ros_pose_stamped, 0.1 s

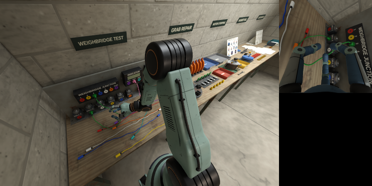R 461 127 1013, 51 74 -44, 84 -31 45, 29, tips 0 -22 147, 19 11 147, -19 11 146. Base. Camera 40 167 1567, 62 -38 -69, -52 -85 0
pose: {position: {x: 0.4614, y: 0.1270, z: 1.0130}, orientation: {x: -0.623, y: -0.577, z: -0.516, w: 0.114}}
gripper: {position: 0.0286}
thumb: {thumb_x: 0.0000, thumb_y: -0.0224, thumb_z: 0.1466}
index: {index_x: 0.0193, index_y: 0.0113, index_z: 0.1467}
middle: {middle_x: -0.0193, middle_y: 0.0109, middle_z: 0.1465}
base: {forward: 0.0000, left: 0.0000, turn_left: 0.000}

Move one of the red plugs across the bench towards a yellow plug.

pose: {position: {x: 0.4604, y: 0.1619, z: 0.9792}, orientation: {x: -0.584, y: -0.635, z: -0.484, w: 0.149}}
gripper: {position: 0.0287}
thumb: {thumb_x: 0.0000, thumb_y: -0.0227, thumb_z: 0.1467}
index: {index_x: 0.0193, index_y: 0.0109, index_z: 0.1466}
middle: {middle_x: -0.0194, middle_y: 0.0113, middle_z: 0.1468}
base: {forward: 0.0001, left: 0.0000, turn_left: 0.000}
